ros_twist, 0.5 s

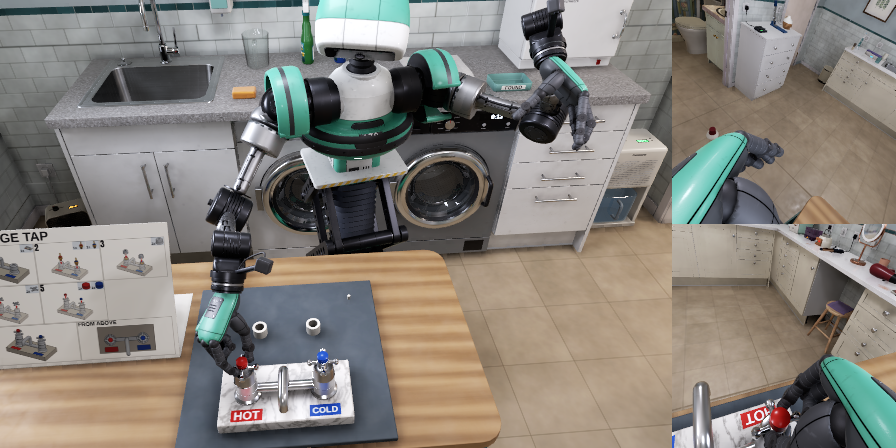R 620 -430 138, 33 26 -91, 61 -79 -1, 12, tips 15 27 124, 15 64 126, 7 44 64, -10 41 56, -22 41 51. L 526 192 480, 43 -65 -63, -72 -67 19, 96, tips 15 12 123, 21 -106 124, 4 -106 125, -13 -107 122, -28 -104 102. Base. Camera 1210 -414 923, -75 22 -63, 28 96 -1

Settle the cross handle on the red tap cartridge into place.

right_twist: {linear: {x: -0.107, y: 0.001, z: 0.139}, angular: {x: 0.01, y: -0.01, z: 0.16}}
right_gripper: {position: 0.032}
right_thumb: {thumb_x: -0.003, thumb_y: -0.024, thumb_z: 0.000}
right_index: {index_x: -0.002, index_y: 0.028, index_z: 0.000}
right_middle: {middle_x: -0.002, middle_y: 0.000, middle_z: 0.018}
right_ring: {ring_x: 0.000, ring_y: -0.002, ring_z: 0.015}
right_little: {little_x: 0.001, little_y: -0.002, little_z: 0.010}
left_twist: {linear: {x: 0.000, y: 0.000, z: 0.000}, angular: {x: 0.00, y: 0.00, z: 0.00}}
left_gripper: {position: 0.096}
left_thumb: {thumb_x: 0.000, thumb_y: 0.000, thumb_z: 0.000}
left_index: {index_x: 0.000, index_y: 0.000, index_z: 0.000}
left_middle: {middle_x: 0.000, middle_y: 0.000, middle_z: 0.000}
left_ring: {ring_x: 0.000, ring_y: 0.000, ring_z: 0.000}
left_little: {little_x: 0.000, little_y: 0.000, little_z: 0.000}
cmd_vel: {linear: {x: 0.000, y: 0.000}, angular: {z: 0.000}}
